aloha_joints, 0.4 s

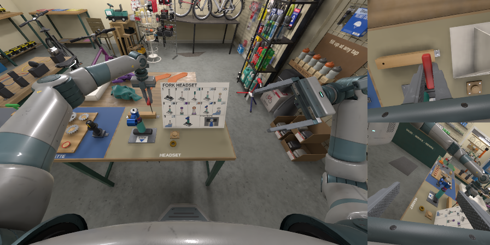R joints 24 44 14 115 130 -97 116, 432 -274 390, -9 96 -27, 89 19 40, 128. L joints 84 27 -87 65 -95 87 38, 756 226 155, 0 0 -100, 1 -100 0, 17. Torso joints 810. Base. Head 0 50. Camera 134 -1 681, 64 0 -77, 0 -100 0
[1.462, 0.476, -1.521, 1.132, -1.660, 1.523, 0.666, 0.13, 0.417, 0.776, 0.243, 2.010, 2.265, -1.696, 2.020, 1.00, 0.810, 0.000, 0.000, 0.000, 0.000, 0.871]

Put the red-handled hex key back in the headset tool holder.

[1.454, 0.474, -1.523, 1.128, -1.664, 1.513, 0.668, 0.00, 0.417, 0.776, 0.242, 2.009, 2.265, -1.696, 2.019, 1.00, 0.810, 0.000, 0.000, 0.000, 0.001, 0.871]
